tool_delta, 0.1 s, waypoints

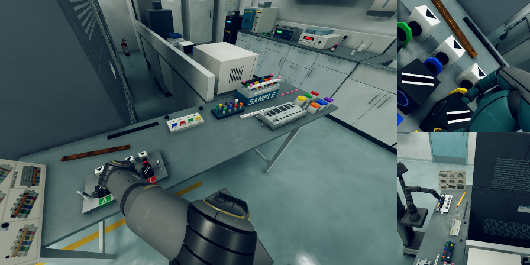R -280 524 259, 2 100 2, -45 -1 89, 22, tips 14 15 105, 13 62 105, 5 38 53. Base. Camera 584, 0 72 70, 100 0 0

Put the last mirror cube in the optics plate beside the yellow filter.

R500500508500500500485t501517496i502484496m500500500 B500499500
